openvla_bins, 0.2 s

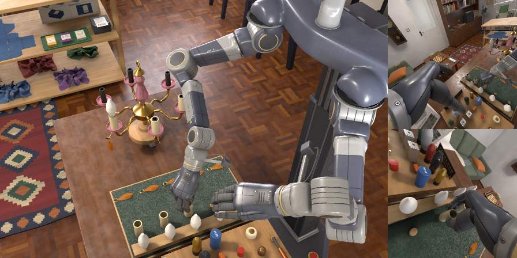R -18 248 1360, -1 70 72, -46 64 -62, 21, tips 15 29 124, 23 64 125, 6 66 125, -9 40 59, -21 40 53. L 111 164 938, -13 34 93, 98 16 8, 96, tips 15 12 123, 21 -106 124, 4 -106 125, -13 -107 122, -28 -104 102. Base. Camera 1217, 0 -70 -72

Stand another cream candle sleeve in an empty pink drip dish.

127 107 120 128 125 126 16 128 128 128 128 128 128 128 128 128 128 129 127 128 128 128 128 128 128 128 128 128 255 128 128 128 128 128 128 128 128 128 128 128 128 128 128 128 128 128 128
